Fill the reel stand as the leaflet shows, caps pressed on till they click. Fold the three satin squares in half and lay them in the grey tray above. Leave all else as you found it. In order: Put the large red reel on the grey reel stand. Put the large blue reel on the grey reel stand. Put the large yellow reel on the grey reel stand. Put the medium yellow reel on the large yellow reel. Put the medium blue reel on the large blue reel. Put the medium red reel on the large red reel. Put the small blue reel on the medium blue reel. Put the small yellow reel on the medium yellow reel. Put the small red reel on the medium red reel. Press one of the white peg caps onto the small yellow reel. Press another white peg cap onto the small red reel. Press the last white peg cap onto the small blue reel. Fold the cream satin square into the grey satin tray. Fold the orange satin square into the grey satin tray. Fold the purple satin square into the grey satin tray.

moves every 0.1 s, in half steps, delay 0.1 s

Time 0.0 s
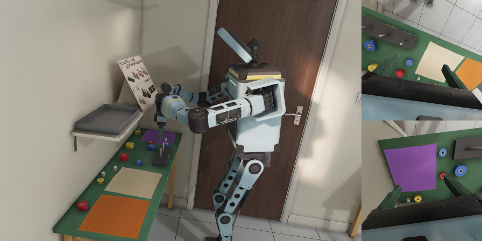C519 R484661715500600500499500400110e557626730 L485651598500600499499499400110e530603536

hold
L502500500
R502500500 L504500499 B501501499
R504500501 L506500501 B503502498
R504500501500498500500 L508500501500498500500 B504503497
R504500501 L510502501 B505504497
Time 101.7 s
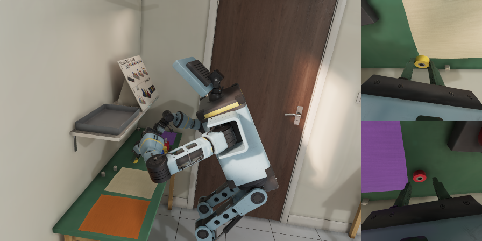C519 R465701689451587492517500401054e563673715 L451686589458587527446500416035e488647499

R496520499 L549464572500522500500
R498508500 L549462572500522500500
L549464574500524500500e478484558
L551466573502524498500e481482560
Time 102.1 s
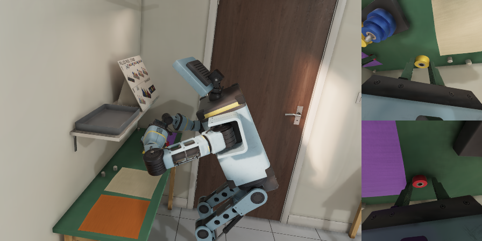C519 R463705689450586492517500401051e563675713 L463678606464587535430500428035e483644514

R500500500 L551470573502522498500e485484563
L551472573500520500500
L554478575500520500500
L554482575500520500500
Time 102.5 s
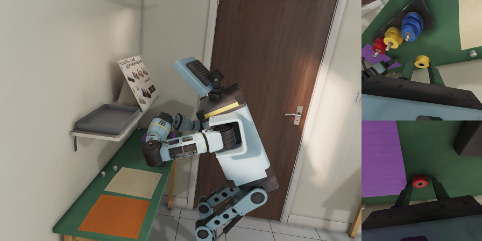C519 R463705689450586492517500401051e563675713 L474671622470587540420500440035e480641528

L554482575502518500500
L548486568502516500500
L541496557500516500500
L526514537500510500500
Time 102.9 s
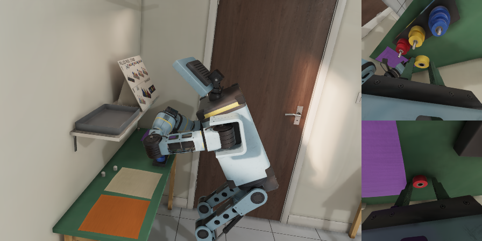C519 R464706689450586492517500401051e563675713 L485668638476587544412500452035e481640543

L513530516500504500500
L505534505
L500528500e501508496
L500516500
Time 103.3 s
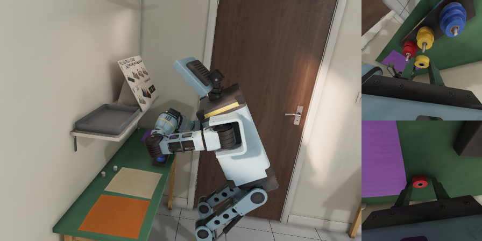C519 R463706689450586492517500401051e563675713 L488673641478587544411500455035e482643544

hold
hold
R500500500500500500496
hold
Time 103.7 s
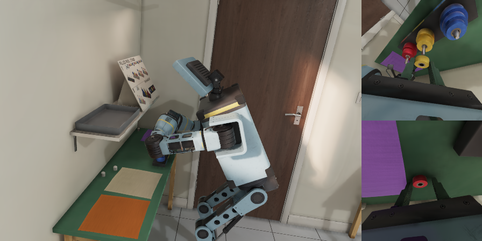C519 R463705689450586492517500401051e563675713 L488675641478587544411500455035e482643544

R500500500500500500496
R500500500500500500496
hold
R500500500500500500496
